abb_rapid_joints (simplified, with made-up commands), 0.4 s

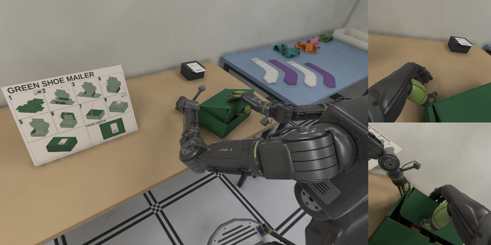R joints 48 34 -81 115 -23 -55 82, 510 -2 918, 60 26 -76, 70 29 65, 54, tips 15 11 124, 20 80 125, 4 81 126, -12 79 122, -28 77 109. L joints 44 24 -49 64 39 -31 68, 677 124 819, 25 -65 -72, -93 -37 1, 35, tips 16 -21 124, 21 -72 125, 4 -71 125, -12 -72 122, -27 -74 110. Torso joints 431. Base. Camera -103 620 1516, 64 -39 -66, -42 -90 12
T_ROB_R: MoveAbsJ [48.3,34.2,-81.0,114.7,-22.6,-55.4,81.8], v10, fine, tool0;
T_ROB_R: g_MoveTo 54.2;
T_ROB_R: Set_thumb [14.6,11.4,124.4];
T_ROB_R: Set_index [20.3,80.4,125.3];
T_ROB_R: Set_middle [4.1,80.8,126.0];
T_ROB_R: Set_ring [-12.1,78.9,121.5];
T_ROB_R: Set_little [-27.7,77.0,109.5];
T_ROB_L: MoveAbsJ [44.4,24.3,-49.3,63.6,38.9,-30.8,67.7], v10, fine, tool0;
T_ROB_L: g_MoveTo 35.1;
T_ROB_L: Set_thumb [15.7,-21.2,124.3];
T_ROB_L: Set_index [21.0,-71.5,125.3];
T_ROB_L: Set_middle [4.1,-71.2,125.1];
T_ROB_L: Set_ring [-12.0,-71.8,121.9];
T_ROB_L: Set_little [-27.3,-74.4,109.5];
Set_torso [431.1];
Set_base [0.0,0.0,0.0];

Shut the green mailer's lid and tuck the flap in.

T_ROB_R: MoveAbsJ [44.0,34.3,-80.4,112.8,-32.3,-52.7,86.3], v50, fine, tool0;
T_ROB_R: g_MoveTo 39.9;
T_ROB_R: Set_thumb [14.9,16.8,124.4];
T_ROB_R: Set_index [21.2,77.4,125.4];
T_ROB_R: Set_middle [4.1,78.8,125.3];
T_ROB_R: Set_ring [-13.1,78.9,121.5];
T_ROB_R: Set_little [-27.7,76.9,109.5];
T_ROB_L: MoveAbsJ [44.4,24.2,-49.2,63.6,38.4,-30.9,68.0], v10, fine, tool0;
T_ROB_L: g_MoveTo 34.8;
T_ROB_L: Set_thumb [14.7,-22.0,124.4];
T_ROB_L: Set_index [20.9,-71.7,125.4];
T_ROB_L: Set_middle [4.2,-71.7,125.1];
T_ROB_L: Set_ring [-12.0,-71.8,122.0];
T_ROB_L: Set_little [-27.3,-74.2,109.5];
Set_base [-0.1,0.2,0.0];
